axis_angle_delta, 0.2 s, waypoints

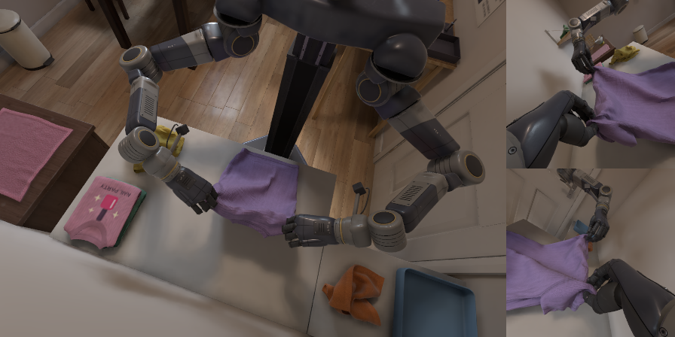R 507 -115 959, 4 24 -97, 16 96 24, 2, tips 17 41 123, 21 58 125, 4 57 125, -12 53 122, -27 55 109. L 491 140 960, 7 -24 -97, -26 93 -25, 2, tips 16 -40 122, 21 -57 125, 4 -58 125, -12 -54 122, -28 -56 109. Base. Camera 657 34 1615, -41 -9 -91, -37 92 7

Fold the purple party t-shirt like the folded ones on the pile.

right position: -2.1 -0.1 3.3; rotation: 0.56 0.03 0.83 3.9; gripper: 0.0; thumb: 0.0 0.6 -0.2; index: 0.0 -0.6 -0.2; middle: 0.0 -0.2 -0.1; ring: 0.0 0.0 0.0; little: 0.0 0.0 0.0
left position: -2.1 0.0 3.3; rotation: -0.47 -0.03 -0.88 3.4; gripper: 0.0; thumb: 0.0 -0.4 -0.1; index: 0.0 0.5 -0.2; middle: 0.0 0.1 0.0; ring: 0.0 0.0 0.0; little: 0.0 0.0 0.0
base: 0.0 0.0 0.0
